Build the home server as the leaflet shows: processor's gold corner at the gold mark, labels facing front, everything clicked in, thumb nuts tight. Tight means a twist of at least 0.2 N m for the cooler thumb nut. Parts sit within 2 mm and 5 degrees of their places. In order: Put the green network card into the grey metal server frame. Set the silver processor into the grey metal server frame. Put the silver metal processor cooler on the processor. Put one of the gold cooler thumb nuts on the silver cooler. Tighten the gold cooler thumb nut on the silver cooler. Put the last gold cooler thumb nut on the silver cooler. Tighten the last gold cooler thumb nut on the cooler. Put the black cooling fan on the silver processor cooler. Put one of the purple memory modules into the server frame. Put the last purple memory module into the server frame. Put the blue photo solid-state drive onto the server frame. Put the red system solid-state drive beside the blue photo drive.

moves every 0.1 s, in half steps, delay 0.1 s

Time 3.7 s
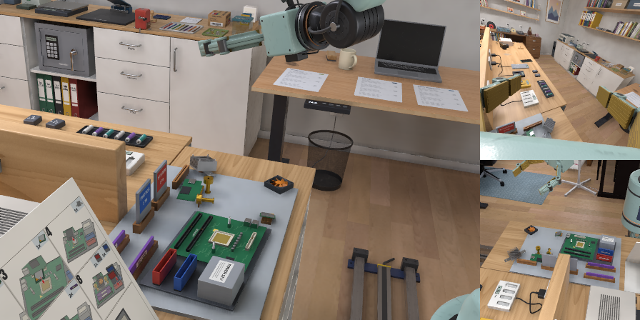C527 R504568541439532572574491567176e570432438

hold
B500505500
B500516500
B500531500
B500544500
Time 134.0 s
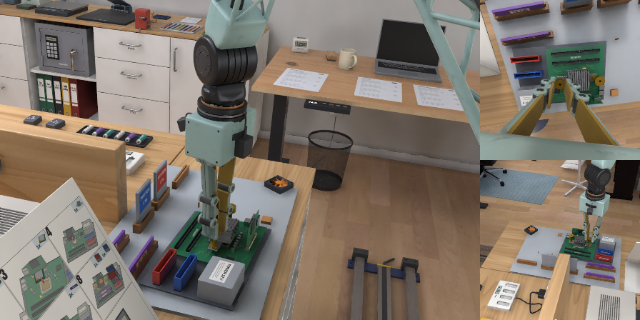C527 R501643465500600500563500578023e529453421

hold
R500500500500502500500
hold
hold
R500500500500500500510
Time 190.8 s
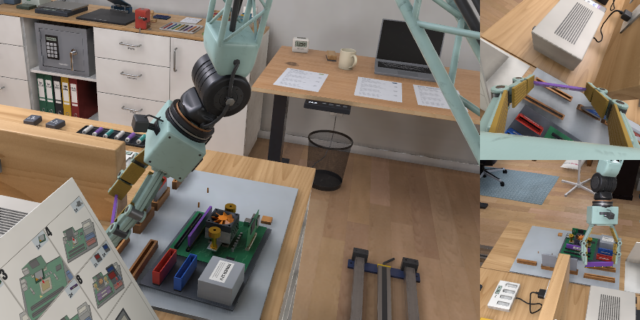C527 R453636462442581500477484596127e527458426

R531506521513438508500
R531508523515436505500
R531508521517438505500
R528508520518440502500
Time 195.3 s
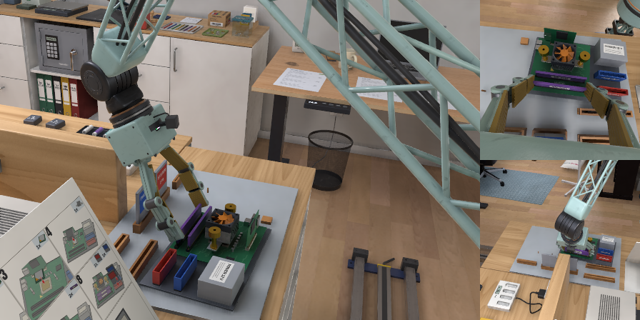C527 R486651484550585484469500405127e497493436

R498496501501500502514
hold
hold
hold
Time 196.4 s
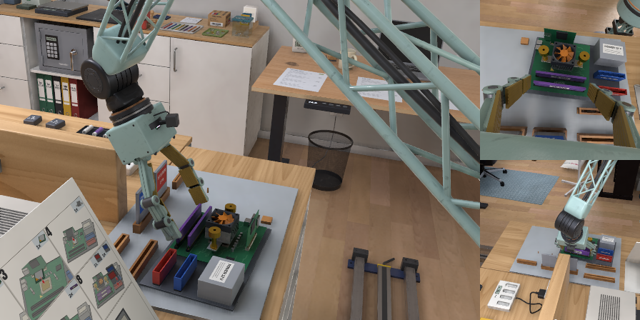C527 R485648484549586483469499405141e498490434

R492476503488504527500
R495484504485506535500
R494484502486506539460
R491484503489506540460
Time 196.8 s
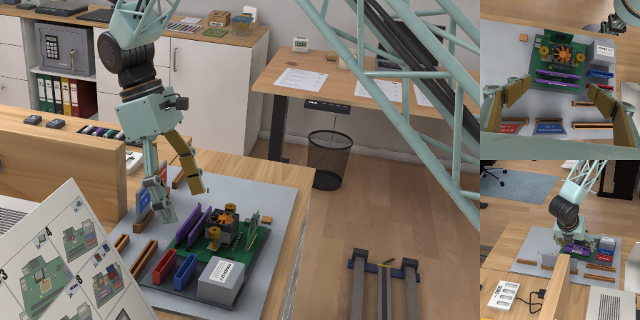C527 R483642484532592476469486406141e509482437

R491484503490506539460
R489484506493508541460
R489484506495508540467
R486484509497506541500
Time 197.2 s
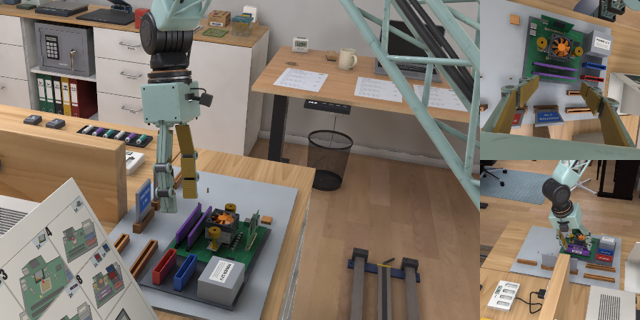C527 R481639485506595470471473408093e522474439

R484486508502506542500
R482486508506508540500
R481484511508508540500
R479484512511508538500
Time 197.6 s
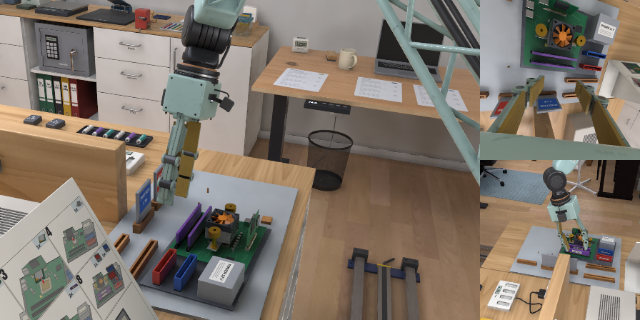C527 R477636486479594473476468408081e532468439

R477482514517508536500
R475480513524508532500
R474482516528508526500
R476480515530508519500
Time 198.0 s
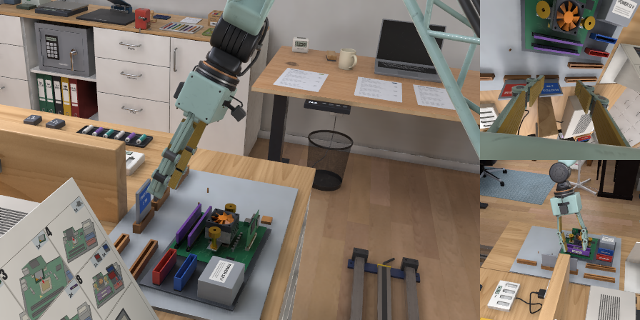C527 R472632489457589486478475406081e539461436

R477480514532506514500
R475490513532504508500
R474504511528504501500
R482510508518502498500
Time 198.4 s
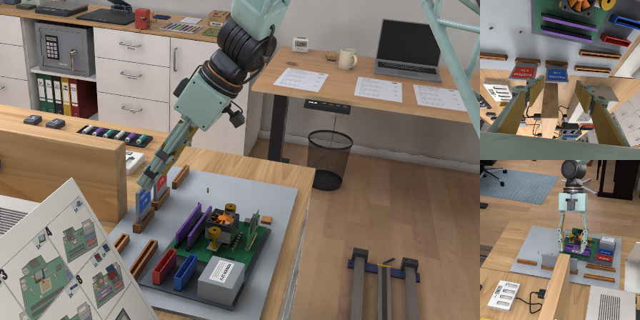C527 R466629492449586507477494403081e537457430

hold
R501500502
hold
hold
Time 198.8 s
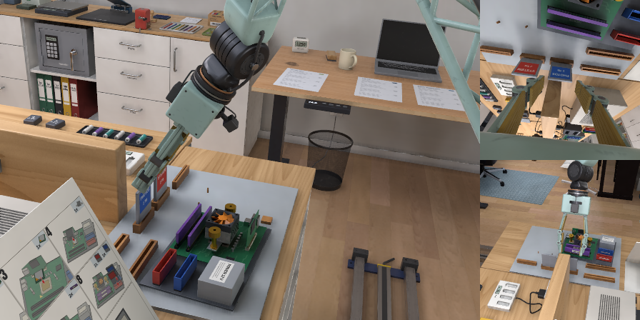C527 R465630493450586512476500403081e536457429

hold
R492526503
R484550503
R483554506
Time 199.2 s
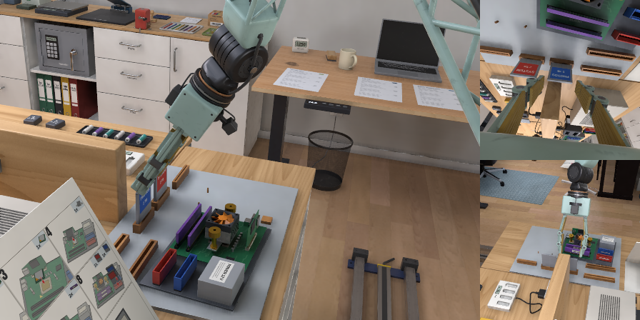C527 R463636493450586512476499403081e533460432

R491534503
R496516501503502501500
hold
R500502500
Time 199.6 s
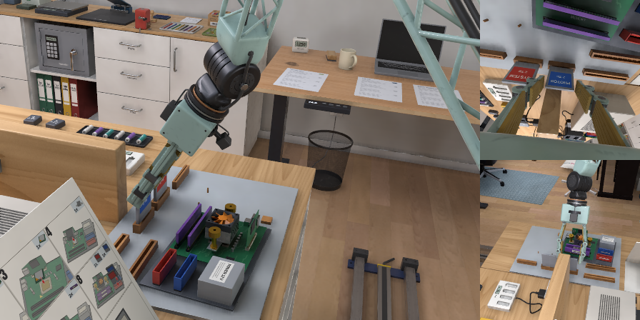C527 R462641493450586512476500403081e531464434

hold
hold
R500500500500500500460
R500500500500500500460
R500500500500500500460
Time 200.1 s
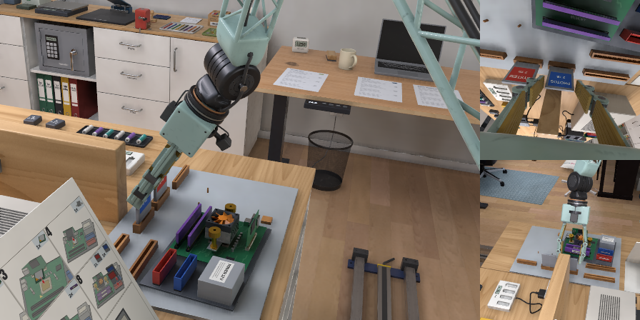C527 R462641493450586513476500403081e531464434

hold
R500500500500500500460
R500500500500500500490
R500500500500500500490
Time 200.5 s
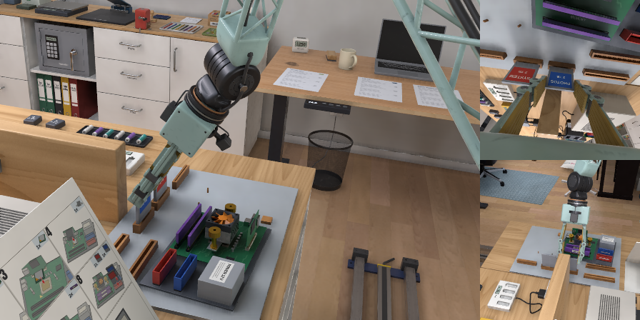C527 R462641493450586513476500403069e531464434

R500500500500500500490
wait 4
R500474500
R501450497498502501500
R505448490488512502500
R507468485475526502500
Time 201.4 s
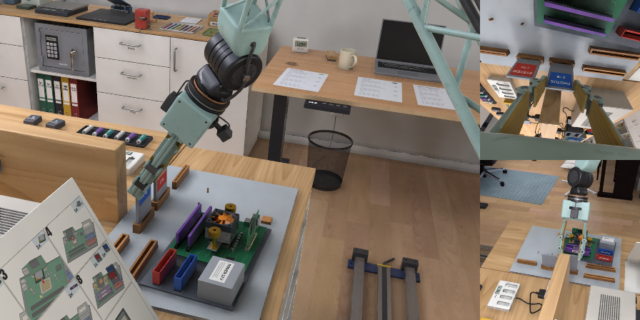C527 R462633493450586512472497404069e533459430

R510486480463536504500
R512492475461540505500
R512496475461540503500
R512496475460540499500
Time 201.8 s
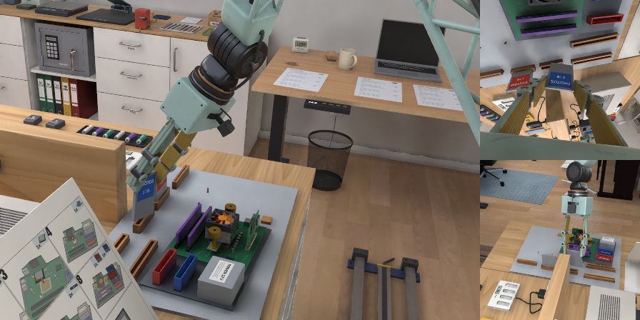C527 R465631488450586504447473420069e536457430

R512496475459540497500
R512498475460540495500
R512498473461540492500
R512498475461542490500
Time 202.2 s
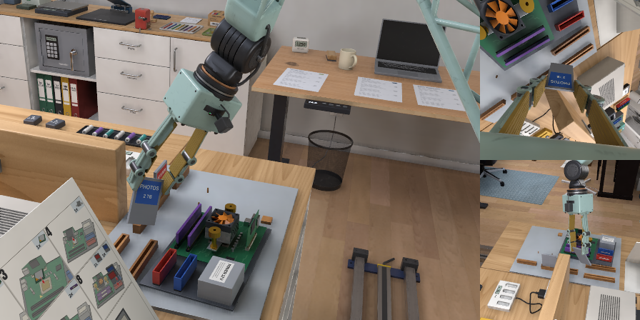C527 R467630482452588494425456450069e537457430

R512498475462542488500
R514496474463542485500
R514496472464542483500
R512498473466542480500
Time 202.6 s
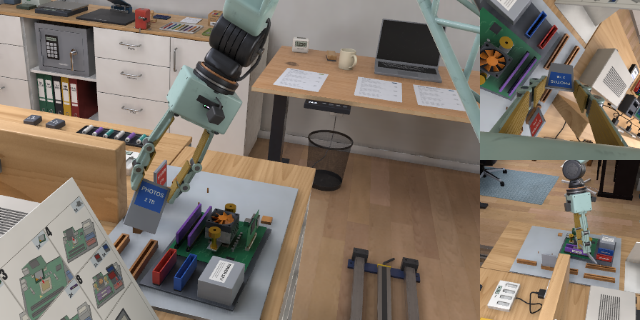C527 R470629477458589485411456489069e537457430

R512498473467542478500
R512498475468542475500
R514496474471542472500
R512496475472542469500
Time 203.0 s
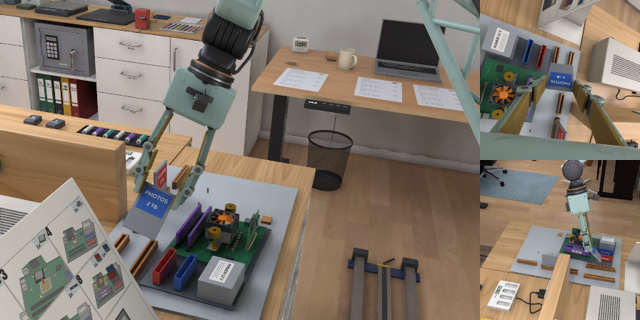C527 R473629471467591476407474526069e535457429

R512496473476542468500
R512498473480542467500
R512498473483542464500
R512496475484542461500
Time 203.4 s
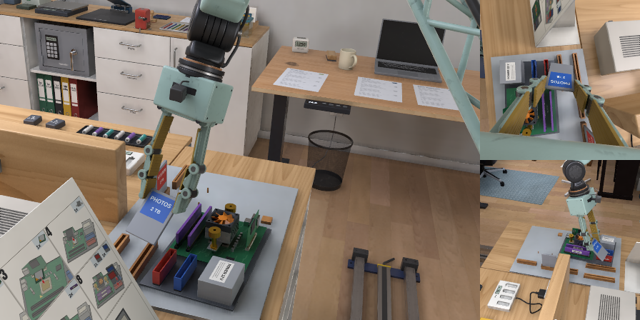C527 R476628466481594471417501556069e530457427

R512498475488544460500
R514498472492544458500
R514496472496542459500
R512496473500542458500
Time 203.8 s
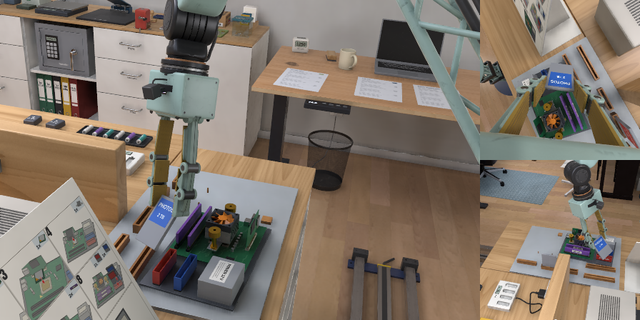C527 R479627460498595468444525579069e524458423

R512498475504542456500
R512498473508542455500
R512498475510540456500
R512498475515538457500
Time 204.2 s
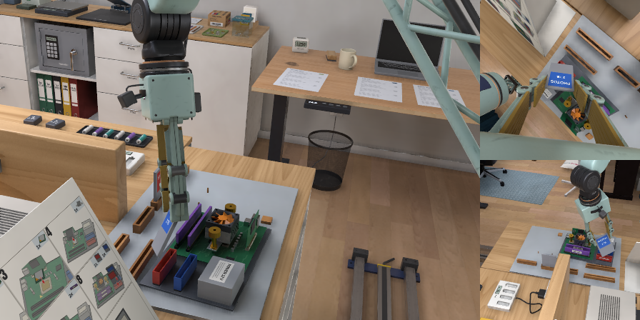C527 R482627455517594471480533592069e516458419

R510498475517536458500
R510498475522536459500
R510498475525534462500
R510498475527532463500
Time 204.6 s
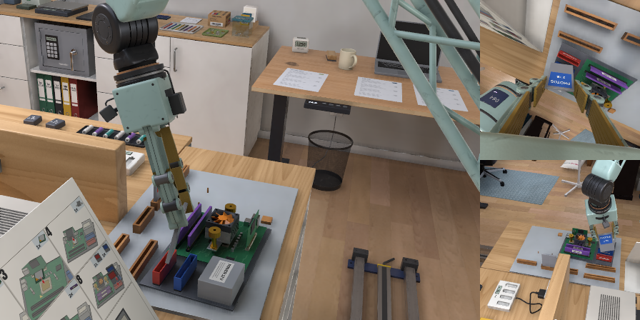C527 R485626450536590477514519597069e508460413

R510506480527526467500
R507520483519518476500
R502526489512510485500
R501516496
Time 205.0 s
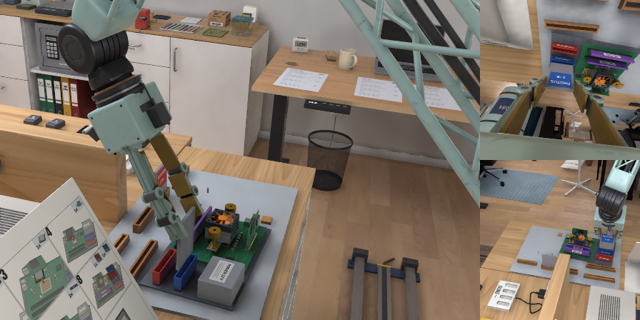C527 R486629447549586484530500595069e499464410

R499504498
hold
hold
R500502500500502500500
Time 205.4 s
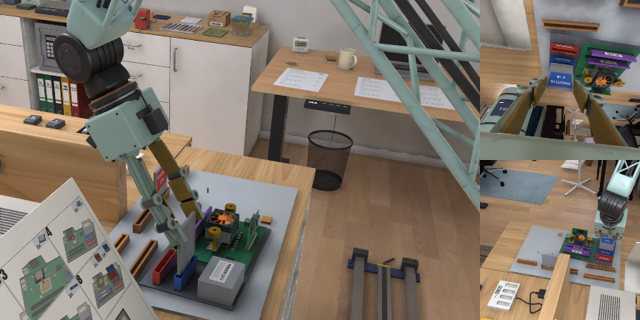C527 R486630447549586485530500595069e499465410

R502506499
R502510499
R499512498
R497518499501500502500
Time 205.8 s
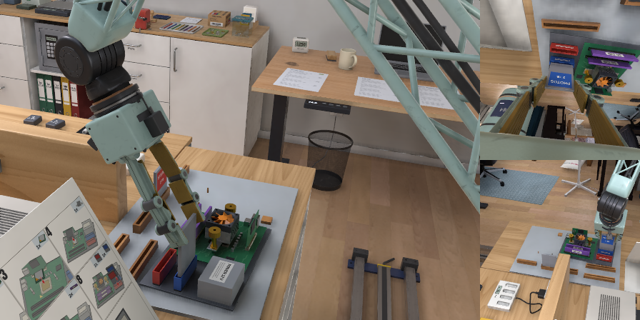C527 R486631446549586484531500595069e498466411

R500524500
R500526500
R500526500
R502520499
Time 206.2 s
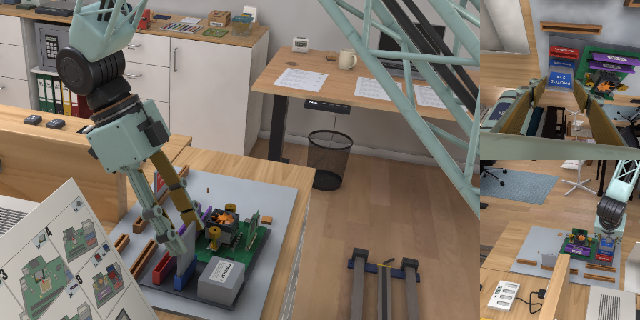C527 R486637446549586484531500595069e496469413

R502516499
R502516499
R502522499
R504522499
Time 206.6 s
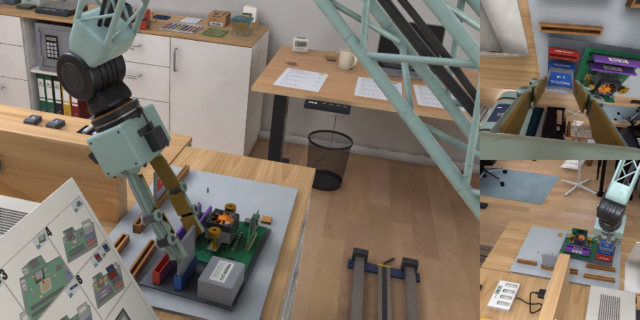C527 R486638447549585484531500595069e496470413

hold
hold
hold
R501508497
R499498498
